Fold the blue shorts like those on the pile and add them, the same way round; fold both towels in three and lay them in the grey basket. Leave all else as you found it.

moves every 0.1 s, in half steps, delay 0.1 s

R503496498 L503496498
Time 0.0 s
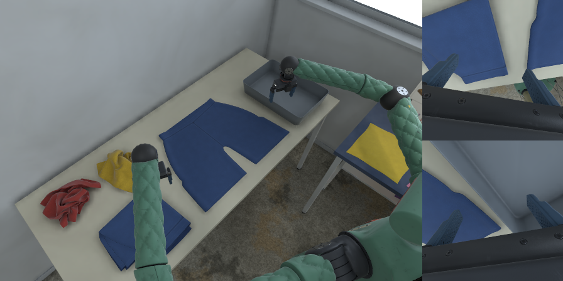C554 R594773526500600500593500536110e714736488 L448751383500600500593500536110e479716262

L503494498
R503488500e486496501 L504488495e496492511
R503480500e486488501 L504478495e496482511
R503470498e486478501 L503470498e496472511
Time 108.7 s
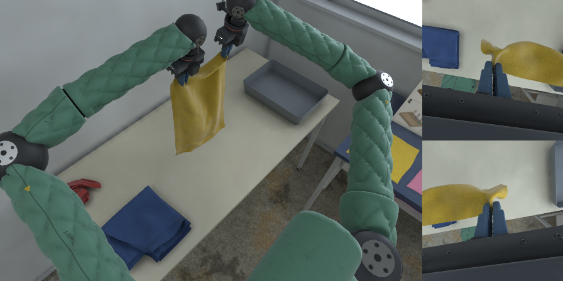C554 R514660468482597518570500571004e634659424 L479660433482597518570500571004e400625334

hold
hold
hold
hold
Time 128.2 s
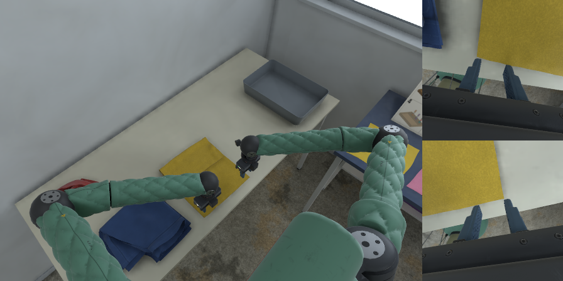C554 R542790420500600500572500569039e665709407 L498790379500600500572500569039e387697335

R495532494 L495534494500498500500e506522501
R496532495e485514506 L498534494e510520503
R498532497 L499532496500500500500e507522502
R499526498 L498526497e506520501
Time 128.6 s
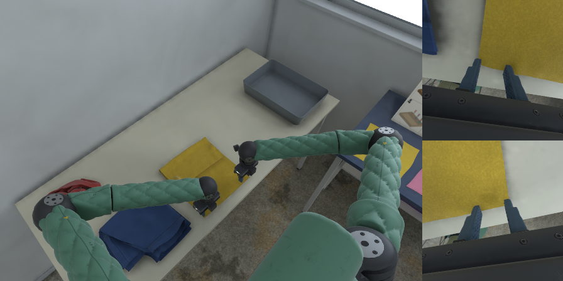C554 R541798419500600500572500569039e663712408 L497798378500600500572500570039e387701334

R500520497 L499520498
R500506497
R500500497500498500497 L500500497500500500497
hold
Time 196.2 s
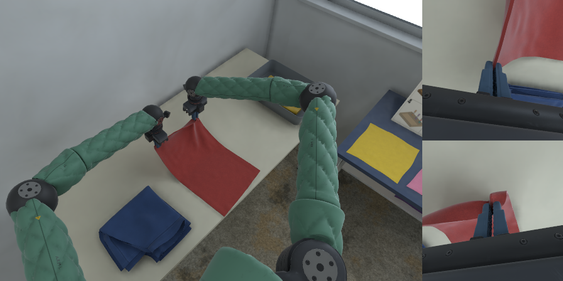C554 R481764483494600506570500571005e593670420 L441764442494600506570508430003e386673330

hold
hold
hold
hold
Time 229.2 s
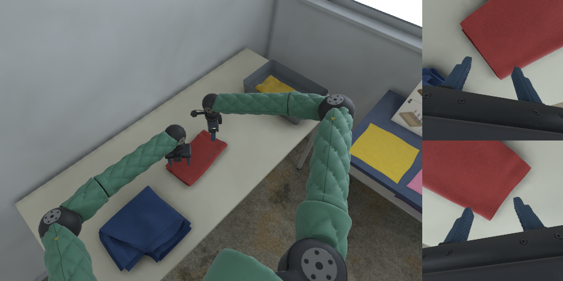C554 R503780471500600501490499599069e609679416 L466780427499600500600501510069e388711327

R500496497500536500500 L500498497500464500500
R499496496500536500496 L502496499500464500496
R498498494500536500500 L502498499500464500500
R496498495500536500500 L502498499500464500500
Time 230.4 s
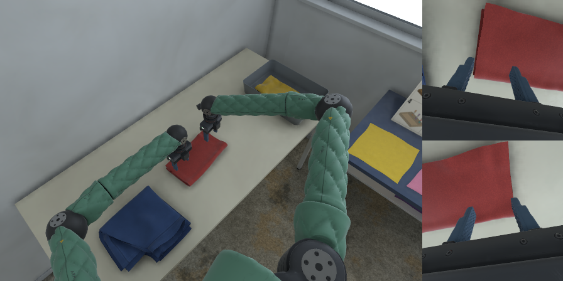C554 R501782469500600500562500578061e607679416 L467782428500600499564501577061e391718327

hold
hold
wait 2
R499498498
L500498500
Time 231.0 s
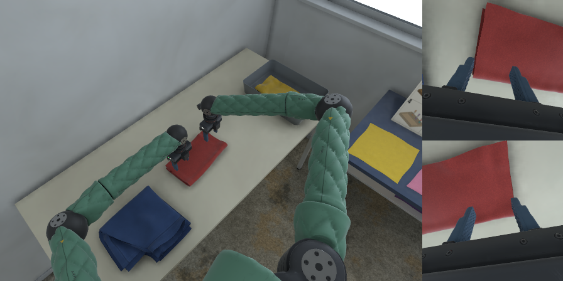C554 R501782469500600500563500578061e607679416 L467782428500600500563500578061e391718327

R499498498
hold
hold
hold
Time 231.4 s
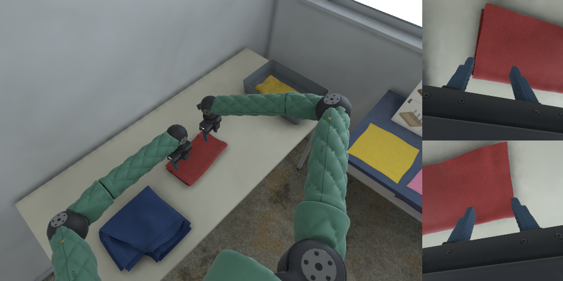C554 R501782470500600500563500578061e607679416 L467782429500600500563500578061e391718327

R500502497 L500502497
R500512497 L500512497
R500520497 L500522497e520510507
R499526496 L500528497
R499530496 L502530499
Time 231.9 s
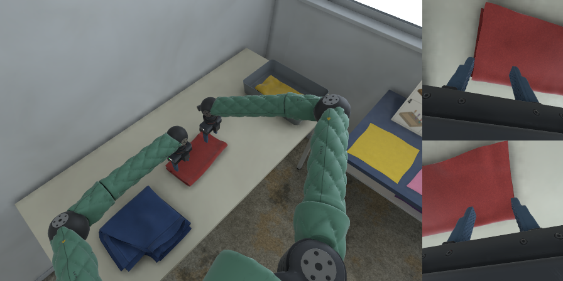C554 R501785470500600500563500577061e606680417 L467785429500600500563500578061e392719327

R499532496 L503532498
R499528498 L503530498
R500530497 L500528497
R499530496 L500530497
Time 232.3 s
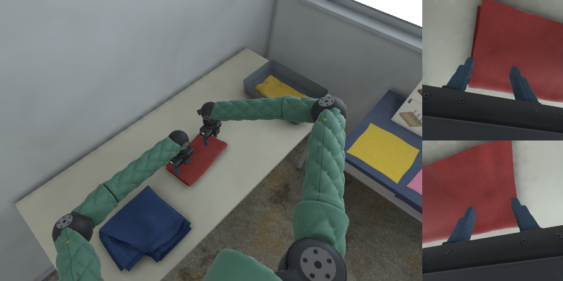C554 R501793470500600500563500578061e604683417 L468793429500600499563500578061e394722327

R499528496 L502530499
R500522497 L502524499
R500514497 L500516497
R500504497500500500497 L500506497501500502497
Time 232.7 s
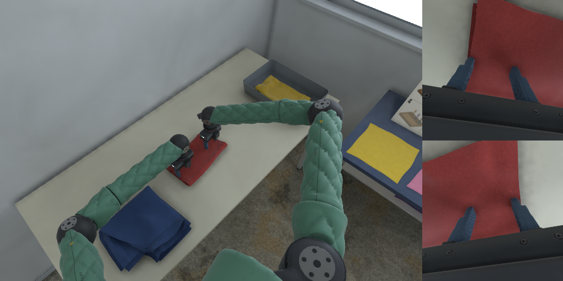C554 R501799469500600500563500578061e602686418 L468800429500600499563500578061e396726326

L500500497501500502496e514500509
L500500497500500500509e513500508
hold
hold
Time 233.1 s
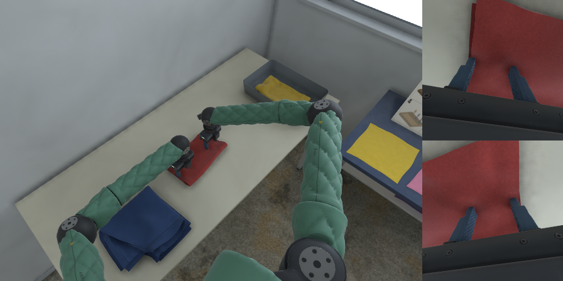C554 R501800469500600500563500578058e602687418 L468800429499600500563500578058e396726327

R500500497
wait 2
R499500496500500500495 L502500499500500500493
R498500494500500500490 L503500500500500500490
R498500494 L503500500500500500492
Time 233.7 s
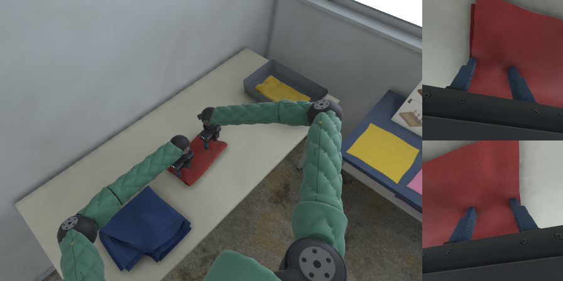C554 R501800469500600500563500578058e602687418 L469800429500600500563500578050e396726327

R498500494500500500490 L503500500500500500490
R497500492500500500492 L503500500
R497500492500500500490 L503500500500500500494
R498500494 L503500500
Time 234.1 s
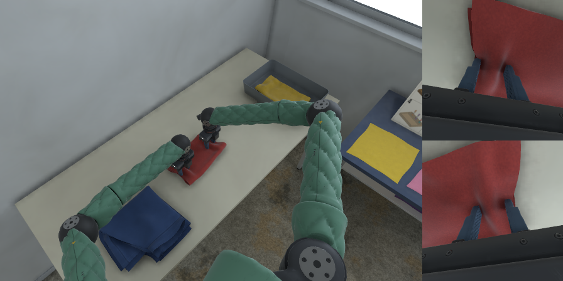C554 R500800468500600500563500578036e602687418 L469800430500600500563500578036e397726327

R498500494500500500493 L503500500500500500494
L503500500
R498500494500500500493e479504506 L503500500500500500493
R497500492 L503500500
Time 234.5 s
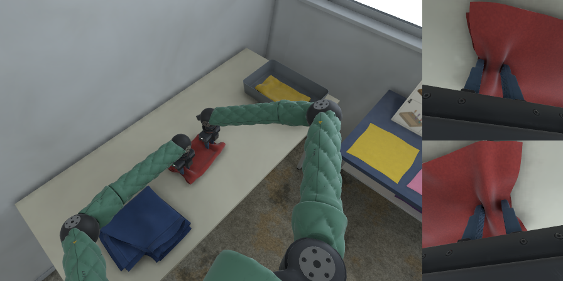C554 R499800468500600500563500578024e602687418 L470800431500600500563500578025e398726328

R498500494500500500493 L501500502500500500493
R497500492 L503500500
R498500494502500499490 L503500500500500500492
R497500492502500499490 L503500500
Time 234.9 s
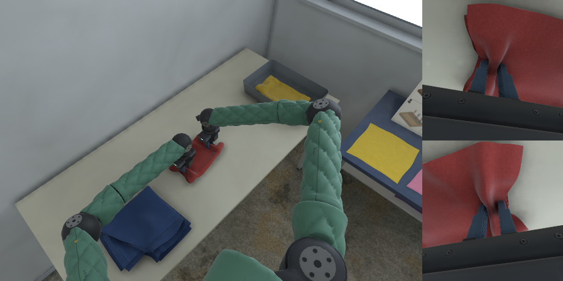C554 R499800467499600500563501578015e601686418 L471800432500600500563500578015e399725328

R500500493500500500492 L500500500500500500493
R497500492 L503500500
R497502492500500500493 L503500500500500500493
R497502492500500500493 L504500502502500499493
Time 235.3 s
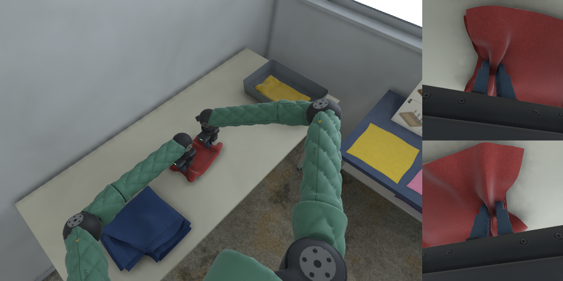C554 R498800466499600500563500578012e601686418 L471800432500600500563500578013e400725329

R497500492500500500494 L504500502502500499494
hold
hold
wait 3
R501494494e488516504 L500492497e512510509
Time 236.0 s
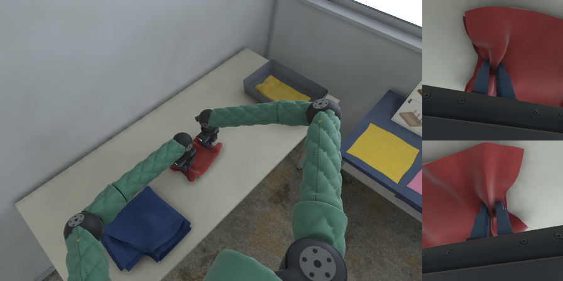C554 R498800466499600500563500577013e601686418 L471800433500600500563500578013e401725329

R501484494 L500484497
R499474496 L499472498
R499462498 L499460498500502500500
R501462494 L499462496
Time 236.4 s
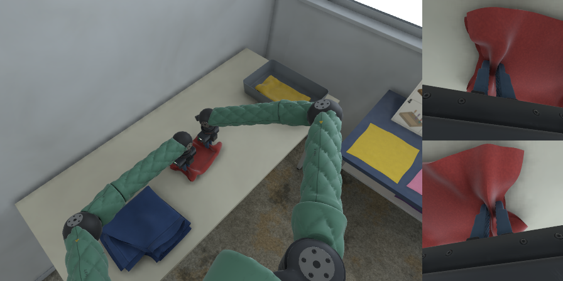C554 R498797466499600500563501577012e603686418 L471797433500600500563500578013e399725329

R501460494 L498462497
R500460497500502497500 L498462497
R500462500 L498462497
R499468498 L498468497
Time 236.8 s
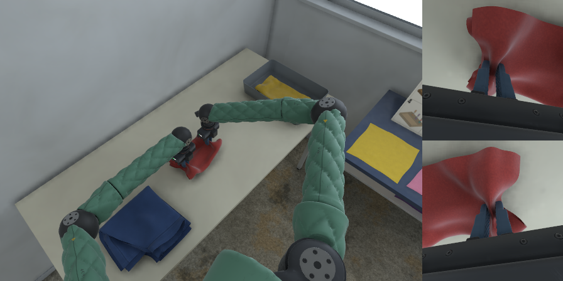C554 R498790465500600500564500577012e605683417 L471790433500600500564500577012e398722329

R499476498 L496476498
L498488497500502500500
R500494497 L500494497
hold
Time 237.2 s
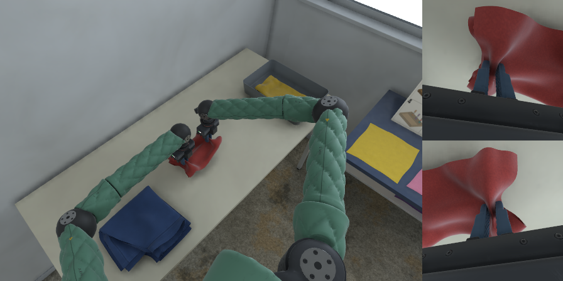C554 R498785466500600500564500577012e605682417 L470785433500600500564500577012e397720330

hold
hold
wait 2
R498484494501506502500e488498504 L492484499501504502500e509492508
R496470491501512502500e492492503 L484470502501510502500e502478509
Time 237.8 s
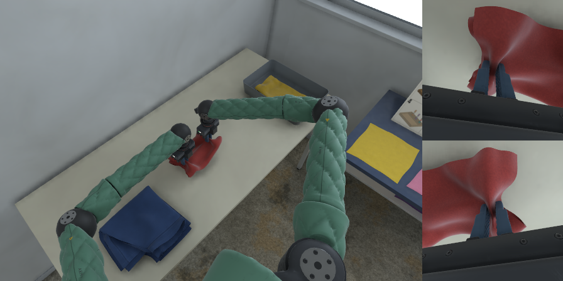C554 R498785466500600500564500577012e605682417 L471785433500600500564500577012e397720330

R493452488503518500500e494492502 L474454505503518500500
R491442484503522500500e496488501 L468444507503524500500e500486507
R490440483504524502500e496484501 L466440508502526503500e496472505
R490444483504526502500 L464442509502526503500e493458508
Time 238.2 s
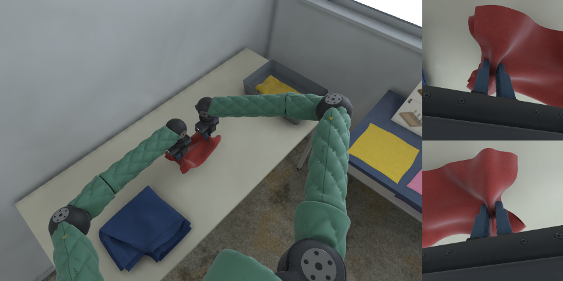C554 R496777464499600501573500569012e608678416 L465777435499600501573499568012e393715329

R486446481501526502500 L462442513504526502500
R484450482501526502500 L464452512503524500500
R483452480503526500500 L464454512502524503500
R483458480504526502500 L464458512502524503500
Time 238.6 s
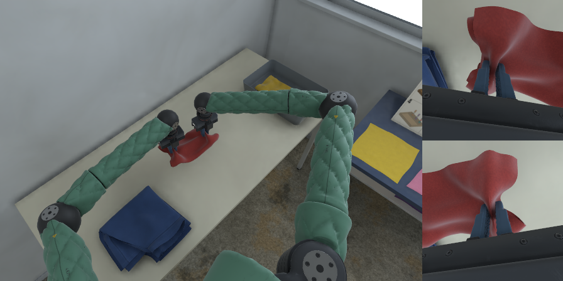C554 R494766460498600504585500553012e609674415 L458766438498600504585499553012e389706329

R482464479502526503500 L464462512504526502500
R482468479501526502500e476488508 L465468514504526502500
R479472478503528500500 L466474515504526502500
R476474478504530499500 L465476516503528500500
